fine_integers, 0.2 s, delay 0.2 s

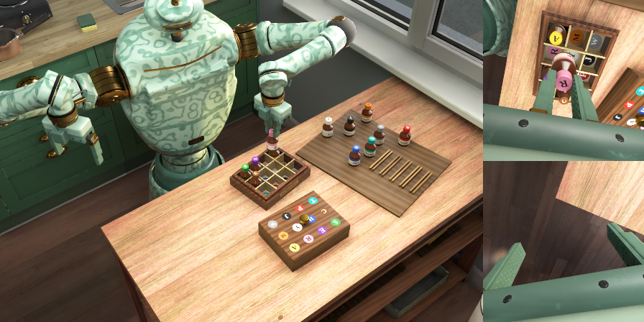R 362 -393 329, -1 1 -100, 74 67 0, 110. L 395 168 179, -1 0 -100, 96 28 0, 21. Base. Camera 1412 -433 1237, -64 31 -71, 47 88 -4
36204,-39267,32921,-12748,-28618,-30,11000,39451,16811,17914,-18826,-25056,7,2082,0,0,0

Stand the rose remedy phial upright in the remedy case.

36204,-39259,32920,-12748,-28618,-39,11000,37853,14877,17031,-18811,-25057,43,1184,8,3,2
